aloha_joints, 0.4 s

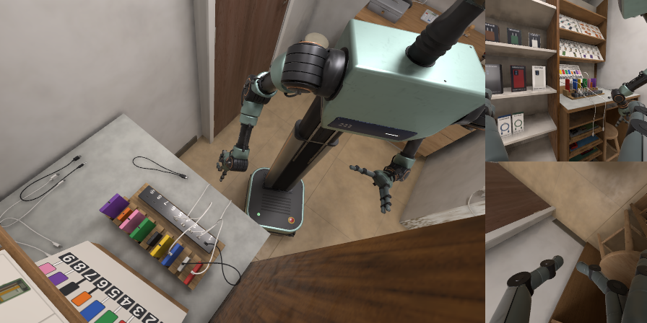R joints -36 16 82 -7 -73 1, 23 -429 754, -41 -37 -84, 89 5 -46, 59, tips 0 -13 145, 12 104 128, -12 23 147. L joints -54 22 96 147 -76 -60, 164 169 1047, 56 -80 20, -81 -58 -5, 126, tips 0 96 132, 12 -103 128, -12 -103 128. Torso joints 905. Base. Camera 544 -367 1848, -44 4 -90, -15 98 12
[-0.943, 0.385, 1.667, 2.562, -1.323, -1.055, 1.00, 0.000, 0.096, 0.132, 0.012, -0.103, 0.128, -0.012, -0.103, 0.128, -0.633, 0.271, 1.437, -0.116, -1.272, 0.024, 0.47, 0.000, -0.013, 0.145, 0.012, 0.104, 0.128, -0.012, 0.023, 0.147, 0.905, 0.000, 0.000, 0.000]

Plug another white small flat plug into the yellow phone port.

[-0.943, 0.385, 1.667, 2.562, -1.323, -1.055, 1.00, 0.000, 0.096, 0.132, 0.012, -0.103, 0.128, -0.012, -0.103, 0.128, -0.589, 0.122, 1.425, -0.266, -1.066, -0.234, 0.47, 0.000, -0.012, 0.145, 0.012, 0.104, 0.128, -0.012, 0.023, 0.147, 0.905, 0.000, 0.000, 0.000]
